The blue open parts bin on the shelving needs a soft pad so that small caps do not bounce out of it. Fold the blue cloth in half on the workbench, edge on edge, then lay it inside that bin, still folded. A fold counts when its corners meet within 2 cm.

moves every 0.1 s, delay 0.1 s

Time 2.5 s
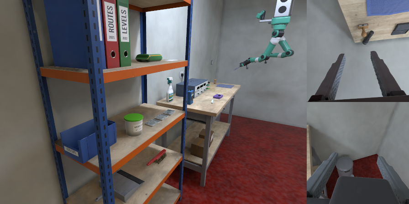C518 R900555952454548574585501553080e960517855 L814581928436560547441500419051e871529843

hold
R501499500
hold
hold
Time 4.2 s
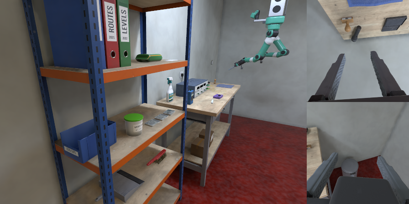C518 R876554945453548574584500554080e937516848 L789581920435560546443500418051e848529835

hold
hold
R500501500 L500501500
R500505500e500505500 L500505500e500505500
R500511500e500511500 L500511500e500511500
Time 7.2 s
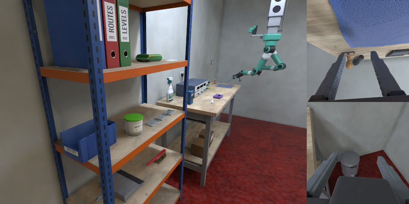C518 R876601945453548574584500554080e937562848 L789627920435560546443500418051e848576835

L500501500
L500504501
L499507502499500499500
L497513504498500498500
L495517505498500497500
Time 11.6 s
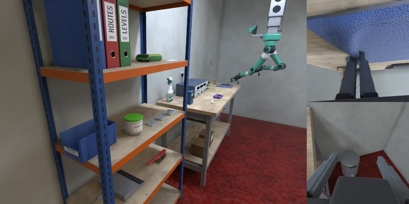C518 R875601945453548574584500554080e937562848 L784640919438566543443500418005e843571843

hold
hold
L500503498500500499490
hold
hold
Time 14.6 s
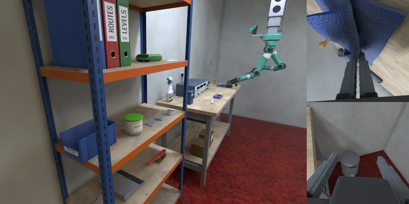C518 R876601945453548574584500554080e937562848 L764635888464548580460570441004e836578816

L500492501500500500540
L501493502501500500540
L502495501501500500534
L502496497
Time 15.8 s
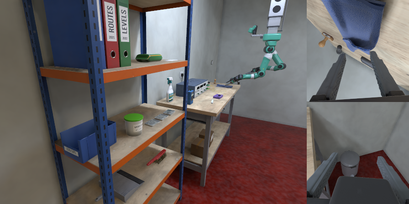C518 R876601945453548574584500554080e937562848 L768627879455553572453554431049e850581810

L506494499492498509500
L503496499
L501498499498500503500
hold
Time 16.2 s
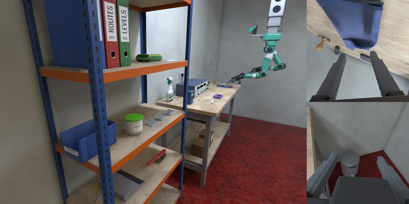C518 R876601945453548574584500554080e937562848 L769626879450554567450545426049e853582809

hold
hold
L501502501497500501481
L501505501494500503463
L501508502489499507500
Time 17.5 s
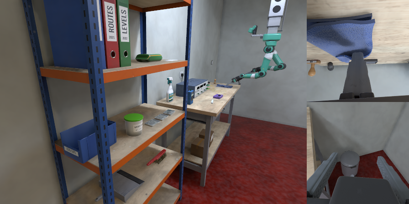C518 R876601945453548574584500554080e937562848 L769634882434561544445501416000e851581814

L484509511498500499500
L483506511
L482504512499500498500
L480502512
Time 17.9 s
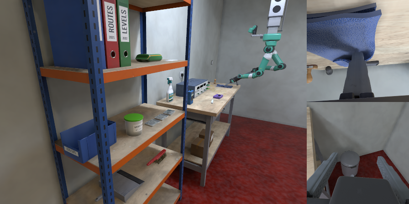C518 R876601945453548574584500554080e937562848 L763637886435563543445500416000e844579820

L478500511499500498500
L477499509
L475498508499500499500
L474498507
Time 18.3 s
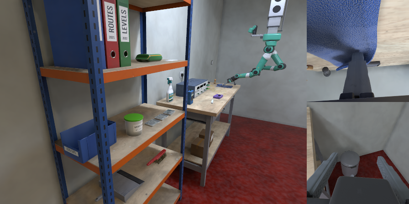C518 R876601945453548574584500554080e937562848 L755637889436564542445500416000e837576826

L474498506
L474498504499500499500
L474498503
L475495503
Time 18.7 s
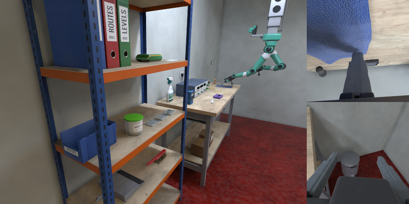C518 R876601945453548574584500554080e937562848 L746637891436565541445499416000e828572831

L478491502
L492482499
L509475496500499500514
L530477492501500502500
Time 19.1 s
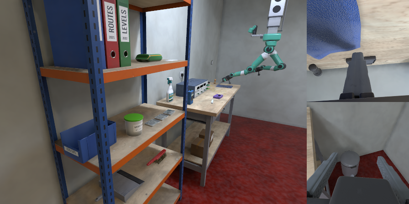C518 R875601945453548574584500554080e937562848 L740634892437565541445499416000e824569832

L544485490502500503529
L553494489503500505500
L557498489504500506525
L557500490504500506500
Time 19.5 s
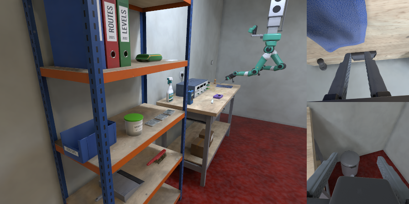C518 R876601945453548574584500554080e937562848 L755628888434562542445499416036e843579821

L555501490504500506507
L545501491504500505500
L534501493
L519500497
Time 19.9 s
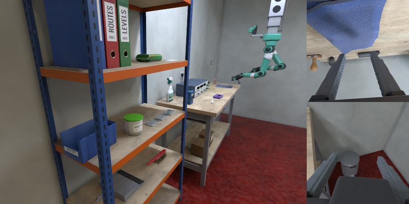C518 R876601945453548574584500554080e937562848 L773628885430556545446499416050e855582810

hold
L502500500
L500500500500500501500
hold
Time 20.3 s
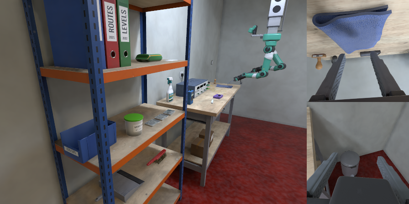C518 R876601945453548574584500554080e937562848 L776628885430555545446500416050e856582809

hold
hold
L492501498500500499500
L482502496
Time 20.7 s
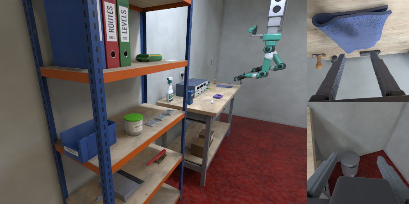C518 R876601945453548574584500554080e937562848 L776628885429554545446499416050e856582809

L466503492499500498500
L455505489498500497500
L446505487497500496500
L443505486497500496500
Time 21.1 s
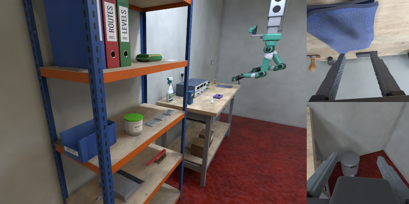C518 R876601945453548574584500554080e937562848 L764629882431557545445500416050e849581814

L442505486497500496500
L444507487497500496500
L452512493497500496500
L462518499
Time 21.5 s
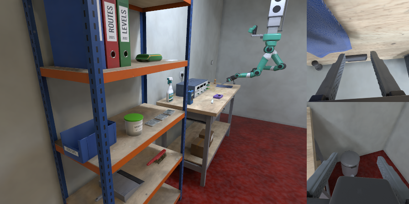C518 R876601945453548574584500554080e937562848 L744632877434562543445500416050e833576821

L474522505498500497500
L483522508
L491517507
L498511506
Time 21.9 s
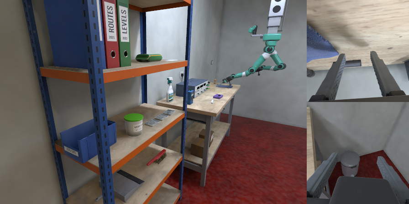C518 R876601945453548574584500554080e937562848 L735639879436564542445500416050e821569827

L503506506
L505502508
L505501509
L505500508
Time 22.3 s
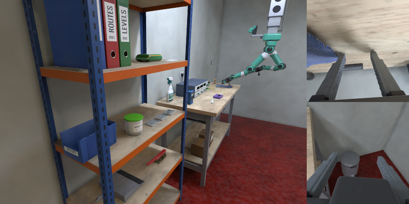C518 R876601945453548574584500554080e937562848 L736641881436565542445500416050e820568829

L504500508
L504500508
L504501507
L503500505
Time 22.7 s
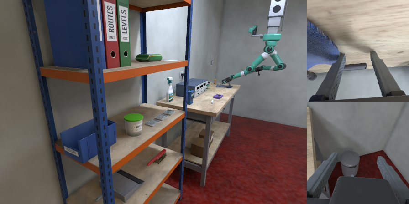C518 R876601945453548574584500554080e937562848 L737641884436565542445500416050e820567831

L502500503
hold
L500497498
L500493496
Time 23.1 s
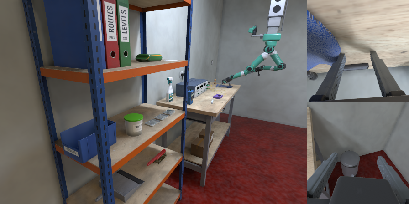C518 R876601945453548574584500554080e937562848 L738641885436565542445500416050e820567831

L506487494
L513480494500500501500
L525476495501500502500
L535474497
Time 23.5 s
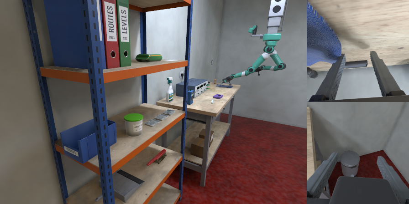C518 R876601945453548574584500554080e937562849 L740636883436564542445499416050e829574826

L544480499502500503500
L549488499502501504500
L553496499503501504500
L554500499503502504500
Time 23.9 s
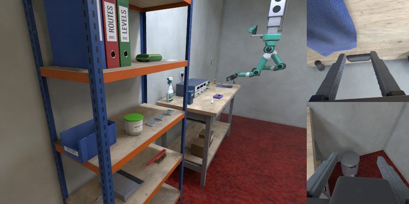C518 R876601945453548574584500554080e937562848 L755629883434561543445499417050e845580817

L553501499503502504500
L550501499503502504500
L541500499
L530500499502501502500
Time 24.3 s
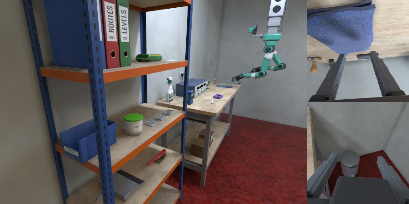C518 R876601945453548574584500554080e937562848 L773629882432557546444499417050e856582808

L516500500
hold
hold
hold
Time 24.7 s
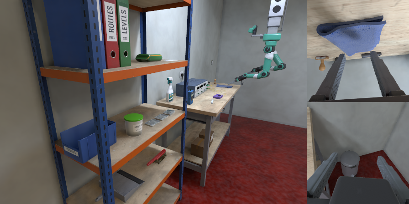C518 R876601945453548574584500554080e937562848 L779629882431555547443499418050e858582806

L495501504
L489502508499500499500
L479503515498499497500
L470504521497499496500
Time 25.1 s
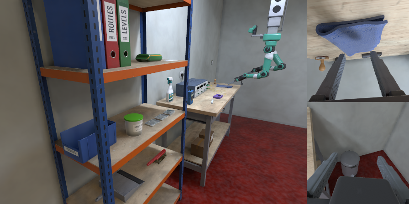C518 R876601945453548574584500554080e937562848 L777630884432556547443499418050e855582809

L464504525497498496500
L461505527497498495500
L462507526497498495500
L465509525497499495500
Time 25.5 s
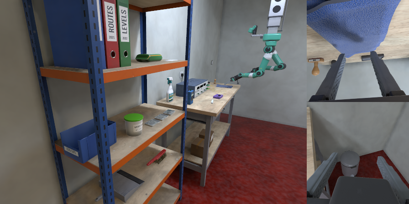C518 R876601945453548574584500554080e937562848 L765632892434561543445500417050e843579823

L474512519
L483513513
L492512507499500499500
L496509504
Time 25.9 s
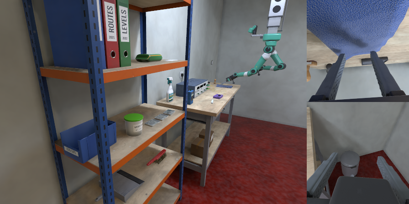C518 R876601945453548574584500554080e937562848 L756636899436564542445500416050e834574832

L499506504
L501503505
L503501506
L503500506
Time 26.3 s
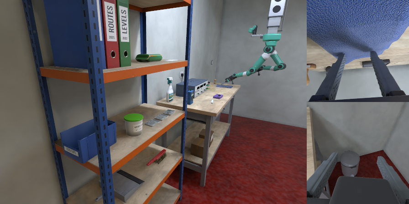C518 R876601945453548574584500554080e937562848 L755638900436565541445500416050e833572834

L502500505
L502500504
L501496502
L503492500
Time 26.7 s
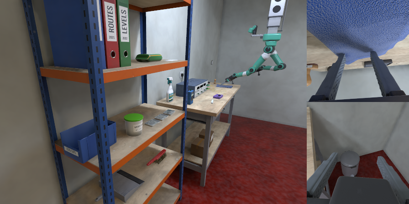C518 R876601945453548574584500554080e937562848 L756638902436565541445499416050e833572835

L510488493500500501500
L519486485501501502500
L530488474502501503500
L537490467504502505500
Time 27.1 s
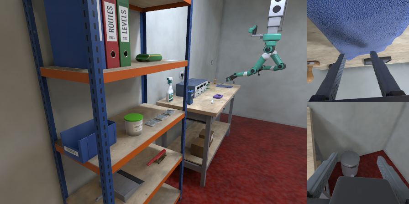C518 R876601945453548574584500554080e937562849 L760634899435564542445499417050e840577827

L541492463504502506500
L541493463504502506500
L535494469503501505500
L526496477503501503500
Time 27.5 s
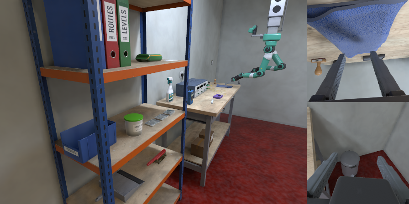C518 R876601945453548574584500554080e937562849 L772631888433559546443499418050e851581814

L515498487
L506499494501500501500
hold
hold
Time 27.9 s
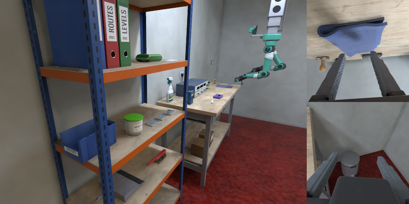C518 R876601945453548574584500554080e937562848 L779630882432556547443500418050e858582806

hold
L498503501
L496507503499499499500
L492513505498498498500
